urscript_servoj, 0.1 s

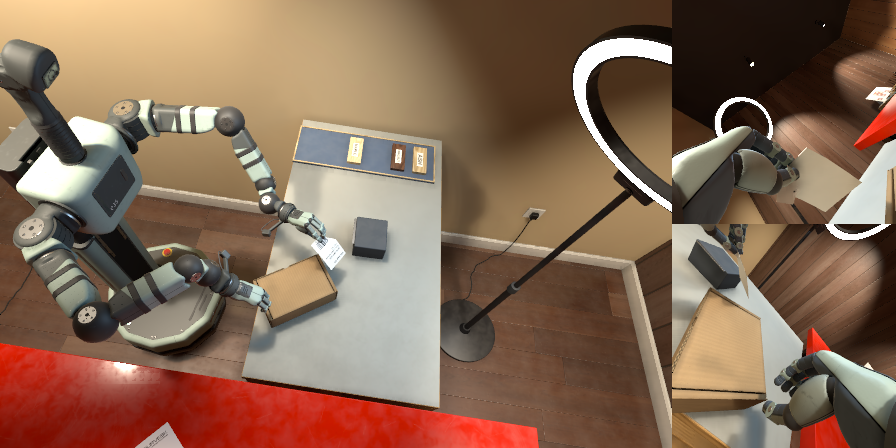R joints 97 37 87 97 64 31 -39, 603 -152 1007, 13 0 -99, 99 4 13, 22, tips 13 22 104, 18 56 105, 4 58 105, -10 60 102. L joints 98 20 33 77 -44 45 -72, 718 83 1040, 83 -25 -50, -48 14 -87, 0, tips 13 -35 104, 19 -42 105, 3 -45 105, -10 -39 101. Torso joints 768. Base. Camera 850 -510 2179, -7 50 -86, 96 27 7
servoj([1.6944, 0.6515, 1.5214, 1.6905, 1.1233, 0.5423, -0.6827]) # right
rq_move(184) # right
set_thumb([0.013, 0.022, 0.104]) # right
set_index([0.018, 0.056, 0.105]) # right
set_middle([0.004, 0.058, 0.105]) # right
set_ring([-0.010, 0.060, 0.102]) # right
servoj([1.7092, 0.3409, 0.5759, 1.3434, -0.7756, 0.7938, -1.2503]) # left
rq_move(255) # left
set_thumb([0.013, -0.035, 0.104]) # left
set_index([0.019, -0.042, 0.105]) # left
set_middle([0.003, -0.045, 0.105]) # left
set_ring([-0.010, -0.039, 0.101]) # left
set_torso([0.768])
set_base([0.000, 0.000, 0.0000])

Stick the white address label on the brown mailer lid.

servoj([1.6937, 0.6526, 1.5213, 1.6915, 1.1228, 0.5420, -0.6831]) # right
rq_move(166) # right
set_thumb([0.012, 0.019, 0.105]) # right
set_index([0.018, 0.059, 0.105]) # right
set_middle([0.004, 0.059, 0.105]) # right
set_ring([-0.010, 0.061, 0.102]) # right
servoj([1.6986, 0.3085, 0.5607, 1.3302, -0.8483, 0.6645, -1.2631]) # left
set_thumb([0.014, -0.049, 0.098]) # left
set_index([0.017, -0.032, 0.101]) # left
set_middle([0.004, -0.040, 0.102]) # left
